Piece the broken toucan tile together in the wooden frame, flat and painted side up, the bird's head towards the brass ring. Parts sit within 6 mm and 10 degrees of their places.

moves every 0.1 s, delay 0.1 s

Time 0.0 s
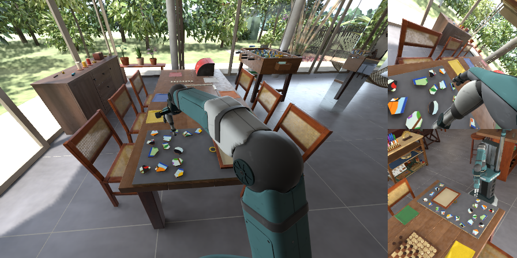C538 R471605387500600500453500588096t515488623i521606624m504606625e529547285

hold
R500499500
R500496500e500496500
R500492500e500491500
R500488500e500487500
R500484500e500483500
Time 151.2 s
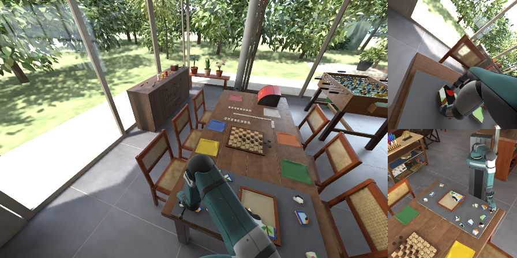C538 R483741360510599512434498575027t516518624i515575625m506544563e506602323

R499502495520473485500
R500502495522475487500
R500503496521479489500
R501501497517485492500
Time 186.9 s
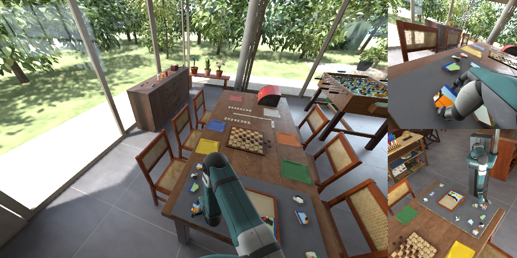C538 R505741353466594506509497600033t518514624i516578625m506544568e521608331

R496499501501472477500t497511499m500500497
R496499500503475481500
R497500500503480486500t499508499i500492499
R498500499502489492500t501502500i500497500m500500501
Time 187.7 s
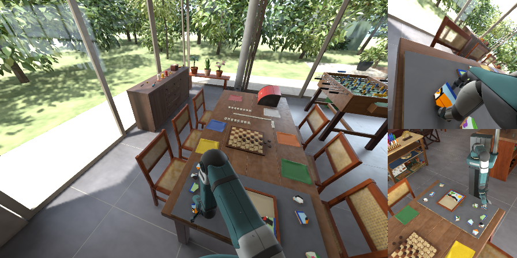C538 R505741353499600502465498594036t517512624i516581625m506544566e518601328

Rt499496500m500500506
Rt499498500i500502500m500500506
Rt499500500m500500504
R500499500
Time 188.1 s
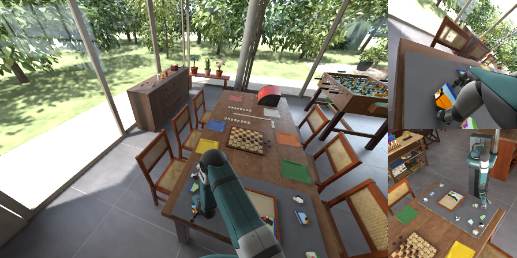C538 R505741353499600502465498594043t516507624i516586625m506544572e518601328

R500497500t499498500i499502500m500500502
R501489500500502502500m500500501
R501483500500505504500
R503487499499512509500i500501500
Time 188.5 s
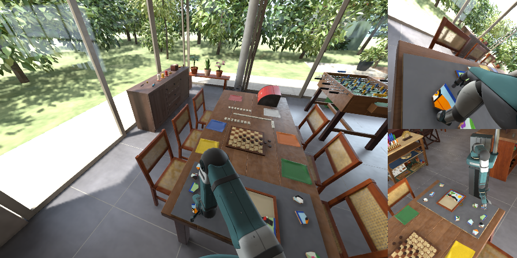C538 R505738353498600502467498594045t515506624i515588625m506544574e519599328

R504495498498518514500
R505497497498523518500
R506494498498525520500
R505492498498521517500
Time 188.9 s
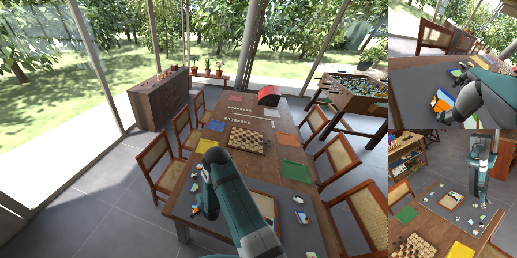C538 R506735352477597503495496600046t515505624i515588626m506544574e520598328

R504493498499515513500
R502496499
R501498500500502502500
hold
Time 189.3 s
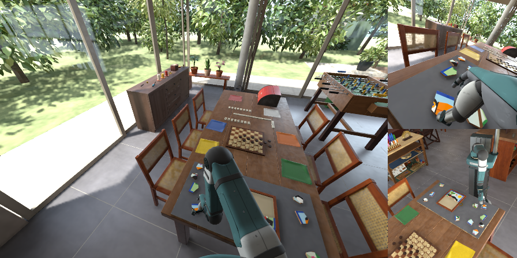C538 R506732352463593507514498599046t515505624i515588626m506544574e522598329

R500500500
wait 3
R500500501
hold
hold
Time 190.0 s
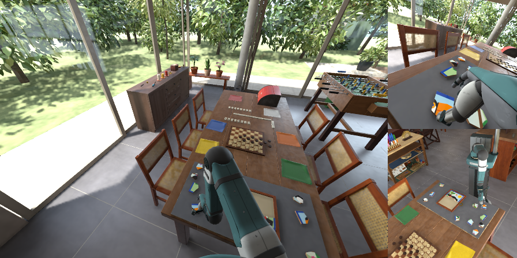C538 R506732352463593507514498599046t515505624i515588626m506544574e522598329

hold
R495509499501502503500
R491518499501504506500
R492520499500503505500
R497516499t500503500i500496500
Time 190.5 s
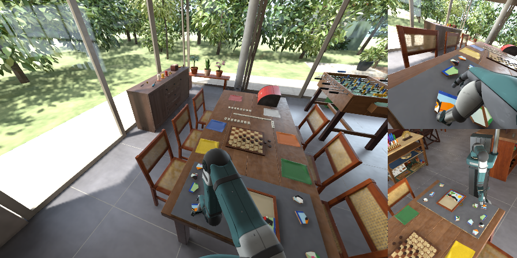C538 R504736352459591508516498599046t515505624i515588626m506544574e520603330

R500511499t500504500
R501507500t500504500
Rt500505500i500495500
R500501500t500504500
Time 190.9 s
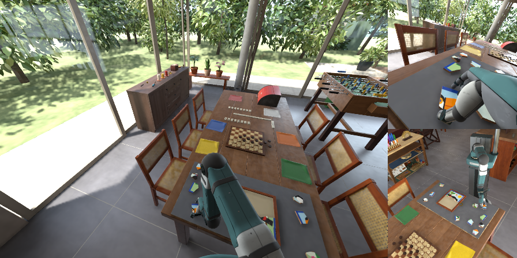C538 R503741352458590509517499598041t515509624i515585626m506544574e519608331

Rt500504500i500495500
Rt500504500i501500500
Rt500502500i500498500
Rt500506500i500493500m500500498
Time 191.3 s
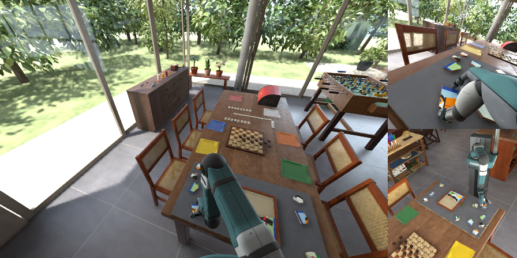C538 R503741352458590508517499599037t515511624i515582626m506544574e519608331

Rt501510500i501489499m500500497
R500500501501499499500m500500497
R499500502500494494500t501513499i501489499m500500497
R499500502499487488500t501512499m500500497
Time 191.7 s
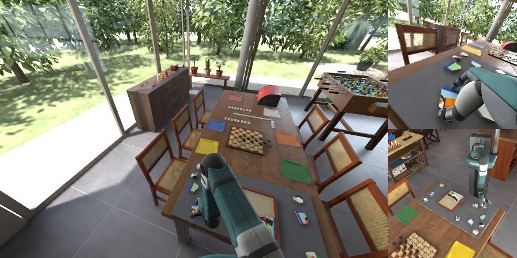C538 R503741352458591508517499599036t515511625i516579626m506544571e519608331

R498499502500479481500m500500497
R497499501501473478500t498512499m500500497
R496499500503470477500
R495500499506469478500m500500497
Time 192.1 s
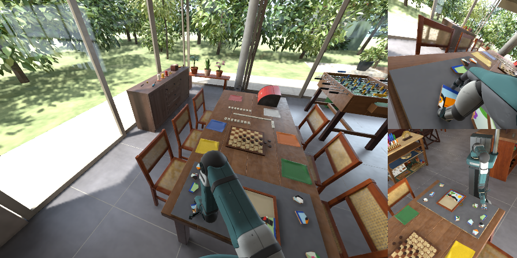C538 R503741352481598500488498599035t517512625i515580626m506544568e518603329

R496500498508469479500
R496500498510469480500m500500497
R497501497513469481500
R497501496515470482500
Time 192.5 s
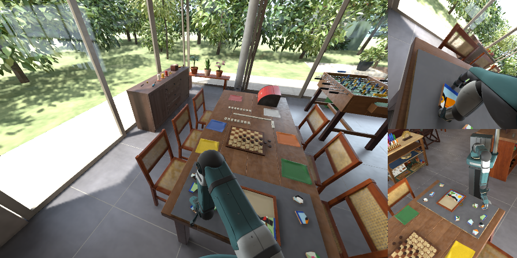C538 R502741352510599509445498584035t515512624i515580626m506544564e515601327

R498502495515475485500m500501499
R499502496514481488500t500508499i501492499
R500501498508489493500t500503500i500497500
Rt500499500i500501500m500499501
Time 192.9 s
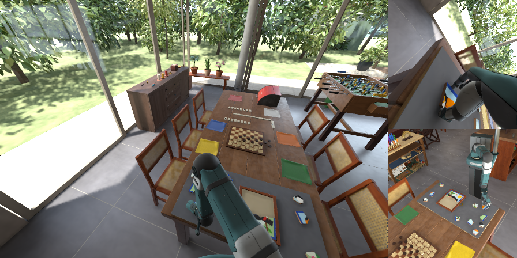C538 R502741351524590536419498558035t515512624i515580626m506545563e512605327

Rt500496500i500503500
Rt500495500i500505500
Rt500493500i500507500m500499505
Rt500496500i500505500m500500506
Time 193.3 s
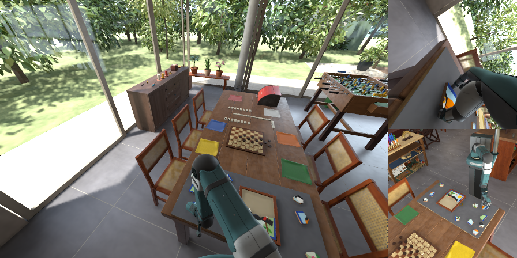C538 R502741351525589539416499555040t515509624i515583626m506544564e511605327

Rt500499500m500500506
Rm500501506
R500499500
R500496500m500500503
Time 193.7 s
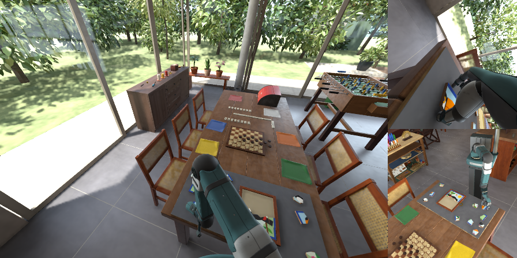C538 R502741351524589539416499555045t515505624i515588626m506543571e511605327

R500489500500502502500t500505500i500496500m500500501
R501483500499505505500t500499500i500501500m500500501
R503487501496512510500t500504500i500497500m500500499
R504495503494519516500t500498500i500501500m500500501
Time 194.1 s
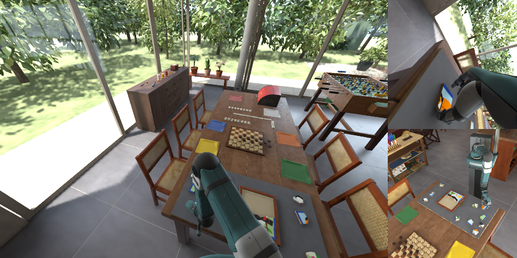C538 R502737351523590538418496558042t515508624i515586626m506544574e512602326

R506499504492526522500
R507499503491530526500m500500501
R508499502491532529500
R508499502491533530500
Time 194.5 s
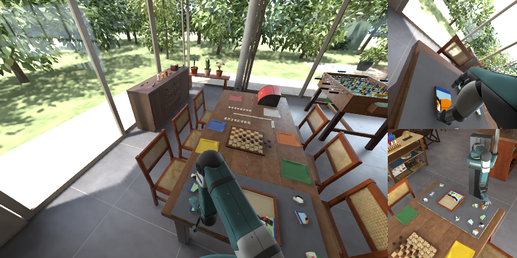C538 R504736352505597522447484583044t515506624i515587626m506543575e516601327

R508498502491532530500
R509495501491531530500
R508494501492529529500
R508495500493526526500
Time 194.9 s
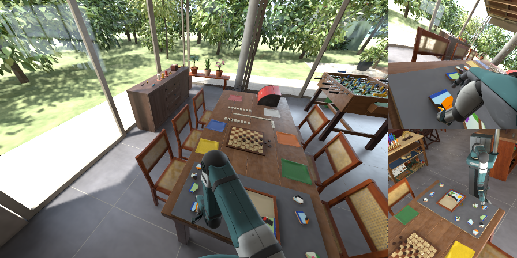C538 R505735352470594514498484599044t515506624i515587626m506543575e520603330

R506497500495520521500
R504498500497514515500
R502499500498508508500
hold
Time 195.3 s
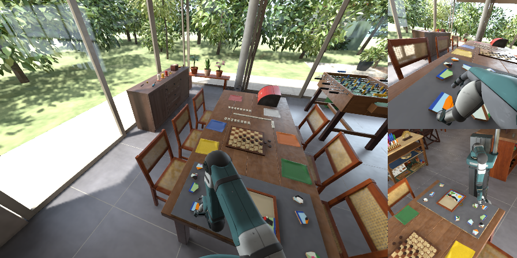C538 R507733352448583520532497595044t515506624i515587626m506543575e522606331

hold
R495509503501498500500
R490517506
R492519505500498500500
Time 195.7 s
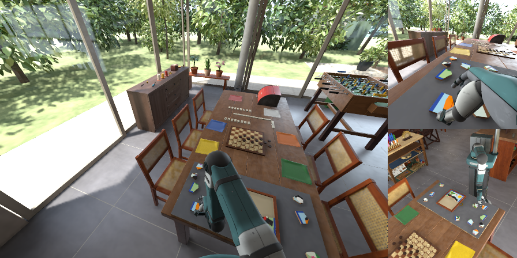C538 R506734353446582521533498594045t515506624i515587626m506543575e522607331

R497515502t500504500i500497500
R500511500m500500499
R501507500
R500503500t500504500i500497500
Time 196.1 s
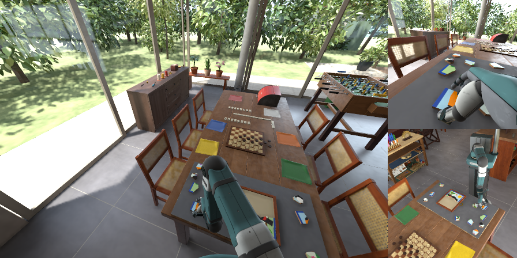C538 R504741354446582520532498595041t515509624i515585626m506543574e520614332

Ri500496500
Rt500504500i500496500m500500501
Ri500496500
Rt500504500i500500499
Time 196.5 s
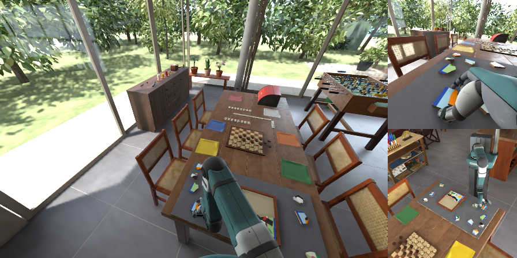C538 R504741354446582520532498595036t515511624i515581626m506543574e520614332

Rt500501500i500498500
Rt500505500i500494500m500500498
Rt500509499i501489499m500500497
Rt500510499m500500497
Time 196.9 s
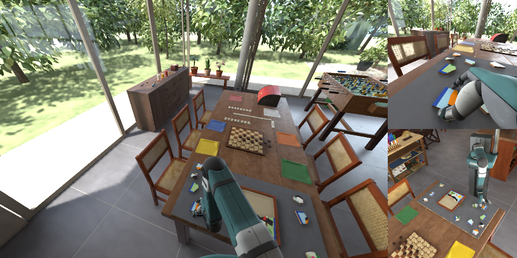C538 R504741354446582520532498595035t515512625i515580626m506544574e520614332

R501500500500499499500t500512499i501489499m500500497
R500500501498494493500t500513499m500500497
R498499502496488485500m500500497
R496498503496480478500t498512499m500500497
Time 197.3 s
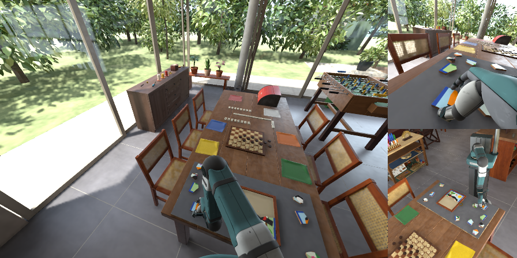C538 R504741354451586515526498596034t517512625i515579626m506544570e520613332

R495498503497473474500
R495499501500470473500m500500497
R496499500502468474500
R496500500505468476500m500500497
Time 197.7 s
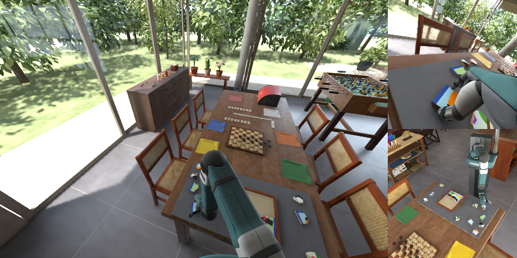C538 R503741354482598500487497599034t517513625i515579626m506544566e519603329

R495500499508467477500
R495500497511467478500
R496501496513468480500m500501499
R497501496513473483500
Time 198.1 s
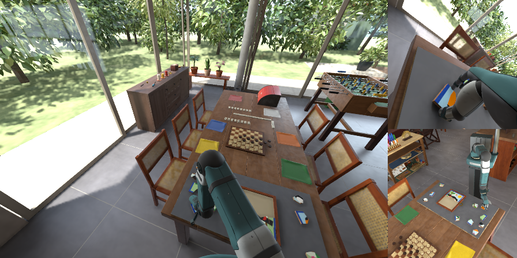C538 R503741354513598513442497581034t515513624i515579626m506544564e516601328

R499500497510482489500
R501491501499504502500
R503480504488523514500
R511474504489523512500
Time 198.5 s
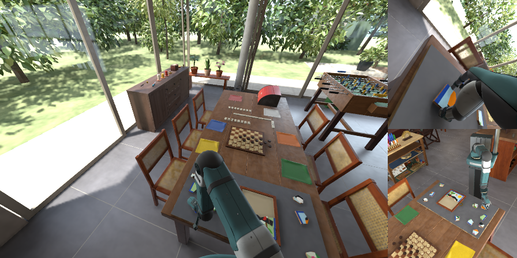C538 R503739354518596520433497574034t514513624i515579626m506545563e514601327

R521474502494514505500
R534482503497511501500
R545492504497513500500
R551498505497514500500
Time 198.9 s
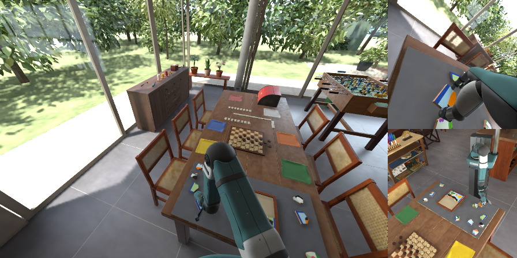C538 R513730355513599507452500588034t514513624i515579626m506545563e522590326

R552500505497515500500
R553500505497515500500
R553500505497515500500
R554500505498515500500
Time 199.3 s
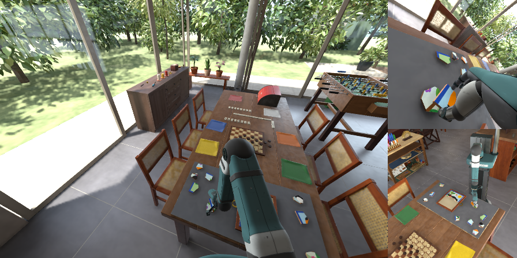C538 R534730357513599500473504596034t514513624i515579626m506545563e537588329

R554500505498515500500
R554499504497515500500
R554499504497515501500t502511499
R554499504497515501500
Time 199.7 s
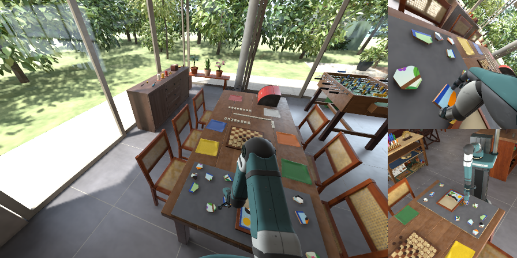C538 R556730358511599493494508600034t514513624i515579626m506545563e553587329

R553500504497514501500
R551500503498513501500
R546501502498511501500
R537507502498509501500
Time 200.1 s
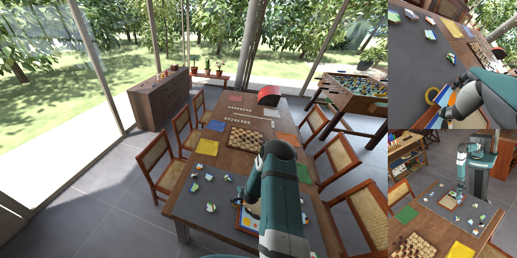C538 R576730360507599487514512598034t515513625i515579626m506545563e567587326

R526512501499506500500
R514510500500503500500
hold
R502500500
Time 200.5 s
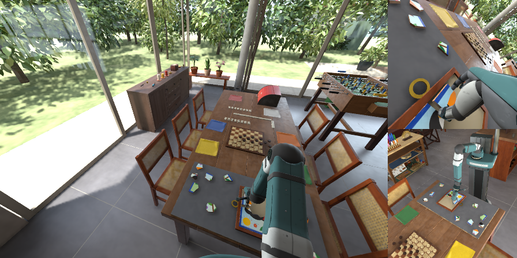C538 R585734360505599485522513597034t515513625i515579626m506545563e574591325

hold
hold
R500502500500498499500
R499505501500496498500
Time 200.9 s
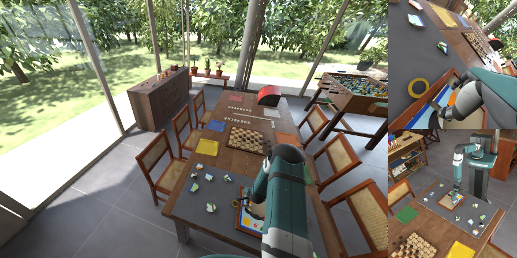C538 R586734360506599485521513597034t515513625i515579626m506545563e575591325

R499508501
R500509501t500508499i501491499
R501506500t500503500i500497500
R500504500t500499500i500501500
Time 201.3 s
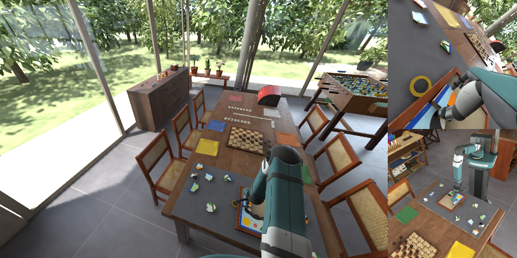C538 R586737361508599485519513597035t515512624i515579626m506545563e575594326

Rt500497500i500503500
R500500500t500495500i500505500
Rt500495500i500507500m500499505
R502499499499500500500t500497500i500504500m500500506
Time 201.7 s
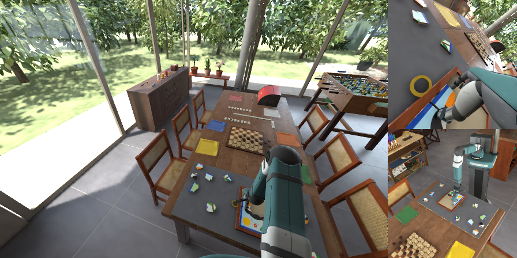C538 R586738361508599486519513597041t515508625i515584626m506545563e575595327

R509499495497502501500m500500506
R517498491496503501500m500500506
R516498487495503501500m500499505
R510498485496502501500
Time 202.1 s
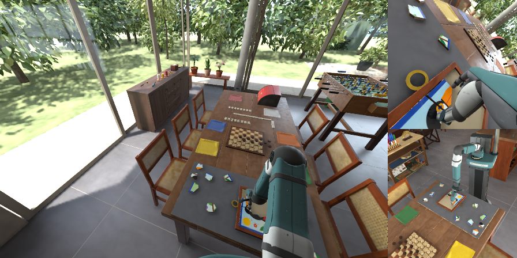C538 R590737358507598481521517596044t515506625i515587626m506544572e578594326

R502499489497500501500
R497499494
R495500497
R496500497500499500500
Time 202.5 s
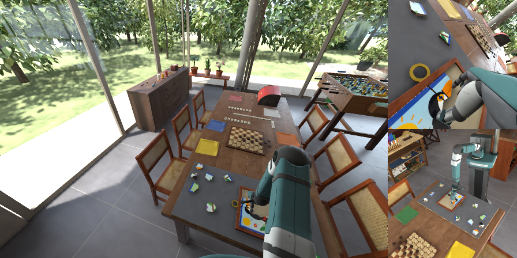C538 R590737354505597478522521595044t515506625i515587626m506543574e579592324

hold
hold
R499500500
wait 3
R501491501i501498499
R505483502500501500500i501500500
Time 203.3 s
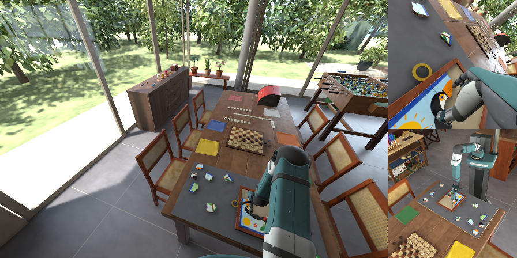C538 R590737353506597478521521596044t515506625i514588626m506543574e579592324

R515483503501504500500t500505500i501496500
R527489504502507500500t500501500i500499500
R543495507503511500500
R556499508504514499500t500499500
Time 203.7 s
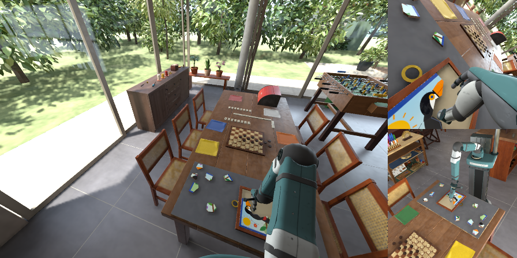C538 R596731355505598479526519595040t515509625i516585625m506543574e581587321

R562500508505514499500
R563500508505514499500
R563499508505513498500
R562500507505512498500
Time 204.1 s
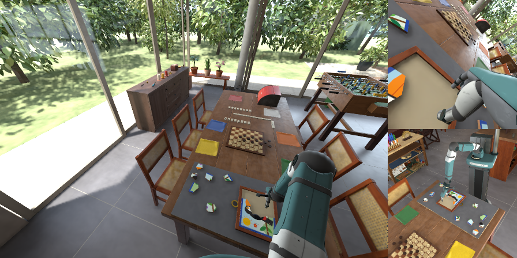C538 R620731359501599484545513588042t515508625i515585625m506543574e593591316

R562500507505511498500
R562500507505511498500
R563499508505510498500
R561499508505510498500
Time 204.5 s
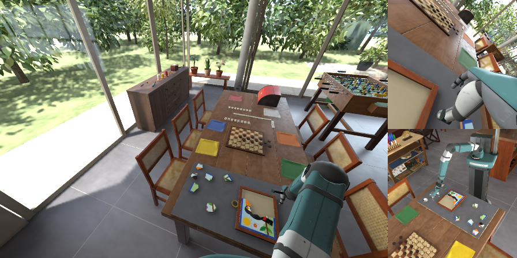C538 R646731363501600491560507580042t515508625i515585625m506543574e602599312

R558500507504509498500
R552501506504507498500
R541503505503505498500
R529506504503504498500
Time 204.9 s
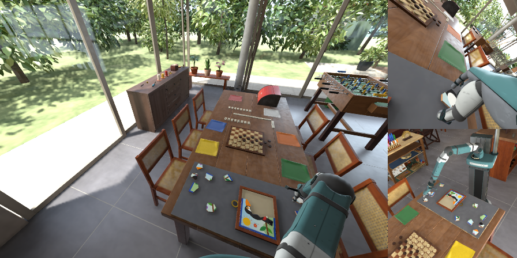C538 R670731367502600496570501572042t515508625i515585625m506543574e610610308

R515505502
hold
hold
hold
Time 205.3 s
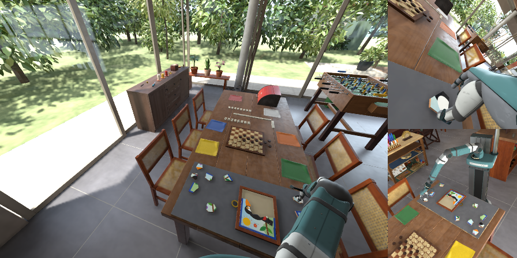C538 R678732368504600498572498569042t515508625i515585625m506543574e612616307

R501509500
R502518499
R501520499
R500515500t500503500i500497500
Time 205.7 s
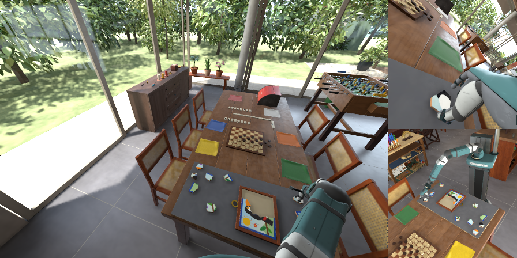C538 R678736368504600498572498569042t515508625i515585625m506543574e612619307

R499510500i500495500
R500507500t500503500i500495500
Rt500504500i500495500
R500501500i500495500
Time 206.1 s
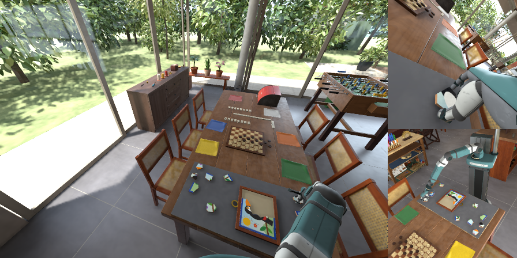C538 R678741368504600498572498569037t515510625i515581625m506543574e612624307

Rt500503500i500495500
Rt500501500i500499500
Rt500505500i500495500m500500499
Rt501509499i501492499m500500497
Rt501510499i501490499
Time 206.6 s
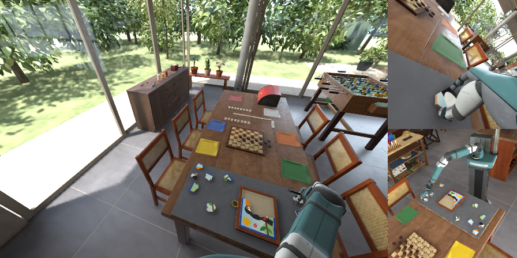C538 R678741368504600498572498569033t515513625i515577625m506543573e612625307

R500500500501501501500t501512499i501489499m500500497
R501500499503506503500m500500497
R501500498507512505500m500500497
R501500498511518508500i501489498m500500497
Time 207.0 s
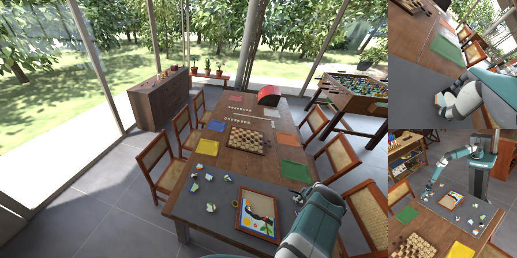C538 R678741368501600501576498564032t515514625i515577626m506543569e612625307

R501500497515523509500
R501501496518525509500m500500497
R501501495519524508500
R500501496517520506500
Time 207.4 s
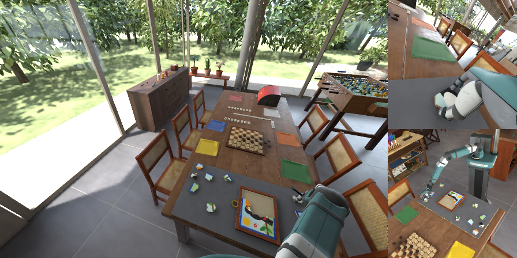C538 R678741367493597525593497536032t515514625i515577625m506543566e613624306

R500502497514515504500t501508499i501491499m500501499
R500501498508509502500t500503500i500497500m500501500
R500501499503503501500t500499500i500501500m500500501
Rt500497500i500503500
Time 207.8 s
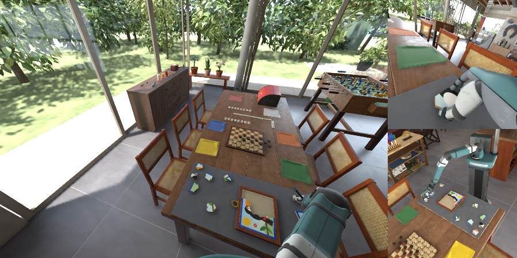C538 R678741367494591542599498517033t514513625i515578625m506544565e614624305

Rt500495500i500505500
Rt501493500i500507500m500499504
Rt501493500i500505500m500500506
R500500500m500500506
